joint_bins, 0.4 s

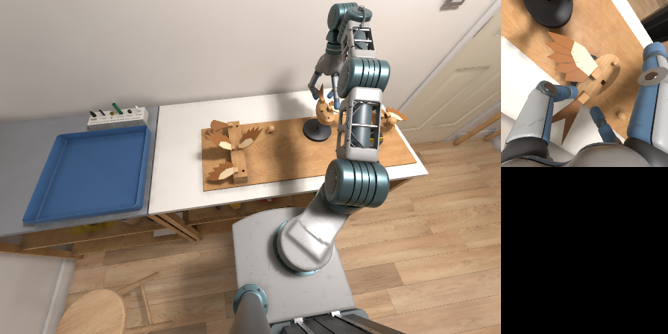R joints 50 -35 57 37 -18 101 -87, 611 -236 171, -26 1 -96, -1 100 1, 37, tips 0 -28 158, 120 0 141, 0 28 157, -121 0 141. Torso joints 583. Base. Head -8 61. Camera 5 154 737, 48 -7 -88, -14 -99 0

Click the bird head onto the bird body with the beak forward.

131 103 103 165 143 116 135 59 128 128 128 130 128 126 128 128 128 127 128 127 128 128 128 128 128 128
